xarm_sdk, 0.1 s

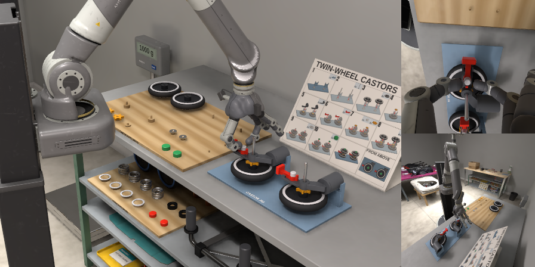R 548 -57 99, 3 -1 -100, 94 35 3, 20, tips 0 -23 158, 30 125 157, 0 21 160, -30 124 157. Base. Camera -78 -1481 907, 29 85 -44, 95 -32 0
arm.set_servo_cartesian([547.6, -57.1, 98.8, 178.4, 1.3, 110.7])
arm.set_gripper_position(113)
arm.move_thumb(0.0, -23.1, 157.7)
arm.move_index(30.3, 124.8, 156.9)
arm.move_middle(0.0, 20.5, 160.2)
arm.move_ring(-30.3, 124.2, 156.6)
base.move(0.0, 0.0, 0.0)

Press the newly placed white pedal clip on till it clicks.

arm.set_servo_cartesian([547.7, -56.8, 96.4, 178.2, 0.2, 110.5])
arm.set_gripper_position(115)
arm.move_thumb(0.0, -23.2, 157.8)
arm.move_index(30.3, 123.9, 156.7)
arm.move_middle(0.0, 20.8, 160.4)
arm.move_ring(-30.3, 123.9, 157.0)
